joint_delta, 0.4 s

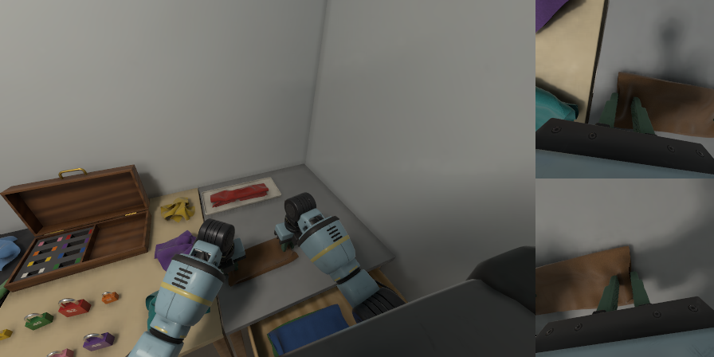R joints 32 10 -14 87 20 -103 8, 473 -218 834, 7 9 -99, 12 -99 -8, 22. L joints 36 -9 -34 76 8 -99 42, 451 -10 834, 10 -6 -99, 10 -99 7, 24. Torso joints 518. Base. Head -17 37. Camera 92 -26 1457, 76 -24 -60, -30 -96 0

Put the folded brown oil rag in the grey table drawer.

R498497498501498505502496 L502496498491498507501494 B500500500
